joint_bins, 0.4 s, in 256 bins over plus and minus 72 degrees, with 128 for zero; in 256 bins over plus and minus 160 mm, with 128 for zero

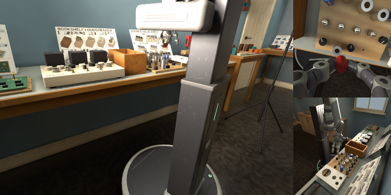R joints 54 21 5 132 -13 31 42, 313 -297 1011, 0 -1 -100, -9 -100 1, 18, tips 0 -24 175, 30 98 175, 0 18 178, -30 103 173. Torso joints 885. Base. Camera -289 625 1086, 57 -71 -41, -77 -64 4

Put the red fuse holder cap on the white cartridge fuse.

123 123 148 138 115 124 84 5 128 128 128 128 126 129 128 128 128 128 128 128 128 128 128 128
